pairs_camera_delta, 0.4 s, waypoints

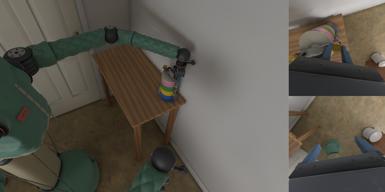R 61 347 755, -2 63 78, 6 78 -63, 110. L 236 -120 1229, -2 63 78, 0 78 -63, 29. Base. Camera 1129, 2 -63 -78

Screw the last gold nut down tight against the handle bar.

R: position x=+0 y=+0 z=+0 | L: position x=+0 y=+0 z=+0 rotation rx=-0.7 ry=+30.1 rz=+37.6 grip=-7 | base forward=+0 left=+0 turn_left=+0.0
